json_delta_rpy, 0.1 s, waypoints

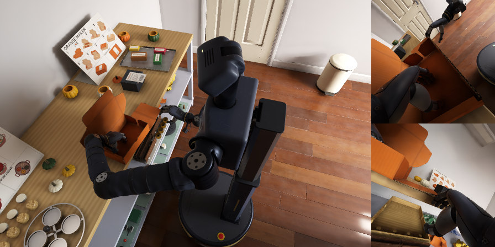R 412 -242 819, 72 0 -69, 68 -22 70, 54, tips 15 12 124, 21 81 125, 4 82 125, -13 83 121, -27 84 110. L 554 44 868, 1 0 -100, 17 98 0, 54, tips 15 -12 125, 21 -81 126, 4 -82 126, -12 -82 121, -28 -84 109. Base. Camera -7 539 1951, 20 -55 -81, -95 -30 -3

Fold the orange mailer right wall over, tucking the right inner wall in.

{"right": {"position": {"x": 2.5, "y": 2.8, "z": 27.4}, "rotation": {"roll": 2.6, "pitch": 3.4, "yaw": 1.4}, "grip": 0.57, "thumb": {"thumb_x": -0.1, "thumb_y": 0.0, "thumb_z": 0.0}, "index": {"index_x": 0.1, "index_y": 0.6, "index_z": -0.1}, "middle": {"middle_x": 0.2, "middle_y": -0.1, "middle_z": -0.2}, "ring": {"ring_x": 0.0, "ring_y": 0.1, "ring_z": 0.0}, "little": {"little_x": 0.1, "little_y": -0.4, "little_z": -0.1}}, "left": {"position": {"x": -0.9, "y": 3.0, "z": -12.1}, "rotation": {"roll": 0.2, "pitch": 0.3, "yaw": -0.6}, "grip": 0.55, "thumb": {"thumb_x": -0.4, "thumb_y": -2.1, "thumb_z": 0.2}, "index": {"index_x": 0.0, "index_y": -3.0, "index_z": 0.0}, "middle": {"middle_x": -0.1, "middle_y": -0.5, "middle_z": 0.9}, "ring": {"ring_x": 0.0, "ring_y": -0.1, "ring_z": 0.0}, "little": {"little_x": 0.1, "little_y": -0.1, "little_z": 0.0}}, "base": {"forward": 0.1, "left": 0.0, "turn_left": 0.0}}
